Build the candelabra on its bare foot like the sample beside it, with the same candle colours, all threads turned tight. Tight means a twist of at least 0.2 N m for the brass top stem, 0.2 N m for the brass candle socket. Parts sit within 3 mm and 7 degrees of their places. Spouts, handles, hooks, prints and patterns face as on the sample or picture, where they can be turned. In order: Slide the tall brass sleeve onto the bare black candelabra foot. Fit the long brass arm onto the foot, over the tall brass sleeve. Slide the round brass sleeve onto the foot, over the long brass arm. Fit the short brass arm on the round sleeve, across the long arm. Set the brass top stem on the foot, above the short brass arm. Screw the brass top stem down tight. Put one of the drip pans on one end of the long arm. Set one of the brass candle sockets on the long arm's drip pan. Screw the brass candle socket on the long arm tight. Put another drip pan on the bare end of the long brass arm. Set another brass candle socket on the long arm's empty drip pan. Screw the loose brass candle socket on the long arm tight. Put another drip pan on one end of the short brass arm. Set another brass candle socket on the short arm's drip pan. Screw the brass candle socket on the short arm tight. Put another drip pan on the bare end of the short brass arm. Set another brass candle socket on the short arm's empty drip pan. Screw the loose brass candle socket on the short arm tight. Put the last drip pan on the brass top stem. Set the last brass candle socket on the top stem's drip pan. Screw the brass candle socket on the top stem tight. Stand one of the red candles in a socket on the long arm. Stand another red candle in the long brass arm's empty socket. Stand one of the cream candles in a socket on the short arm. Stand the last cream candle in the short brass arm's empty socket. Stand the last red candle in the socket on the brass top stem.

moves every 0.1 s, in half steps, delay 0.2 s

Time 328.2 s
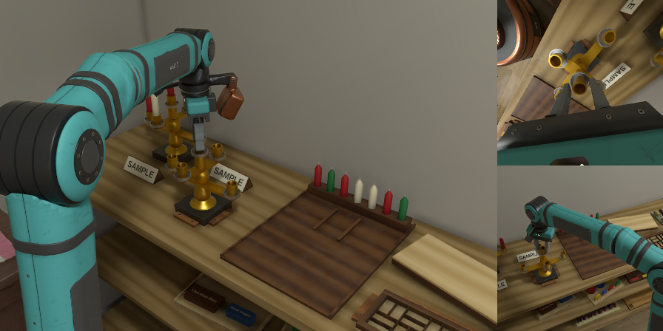C531 R466650525500600500470500595035

R500496497500364500500
R500498497501364502500
R500498496501364502500
R500498498500364500500
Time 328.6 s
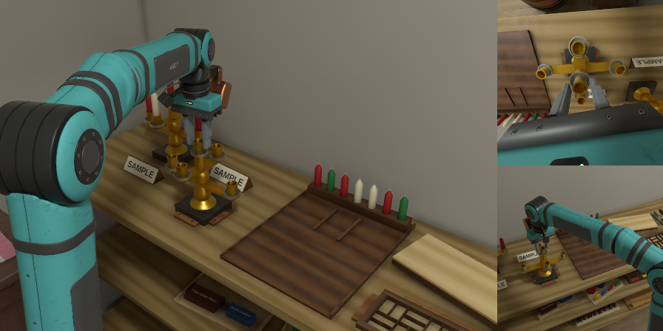C531 R466650525500600500405500532035

R500496498500364500500
R498496498500364500500
R501496498500364500500
R500498497500364500500
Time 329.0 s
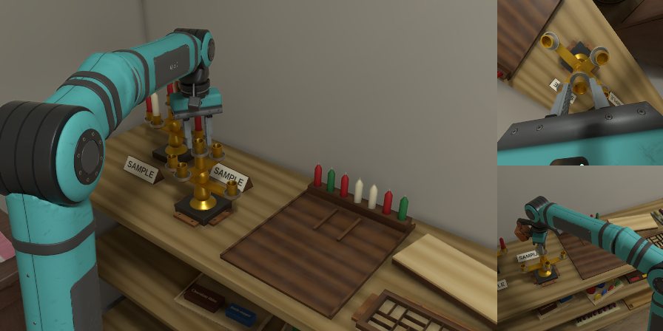C531 R466650525500600500408500460035

R500498497500364500500
R501498497500364500500
R501496497500364500500
R500496498500364500500
